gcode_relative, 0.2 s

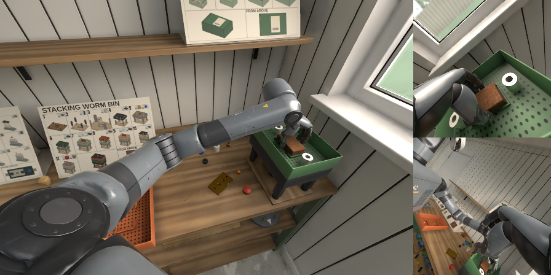R 360 -205 440, 11 57 -82, 14 80 58, 24, tips 16 26 124, 25 67 124, 6 67 125, -13 40 66. L 653 -4 199, 1 -2 -100, -71 70 -2, 49, tips 16 -11 124, 26 -77 125, 6 -77 125, -14 -43 56. Base. Head 30 42. Camera 123 42 614, 64 37 -67, 50 -87 0

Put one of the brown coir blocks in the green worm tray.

T1 G91 G1 X0.0 Y0.0 Z0.0 A0.0 B0.0 C0.0 S24.0
T2 G91 G1 X0.0 Y0.0 Z0.0 A0.0 B0.0 C0.0 S50.9
T2 M100 (thumb) -0.2 2.2 0.0
T2 M100 (index) 0.1 -1.8 0.1
T2 M100 (middle) 0.0 -1.6 0.1
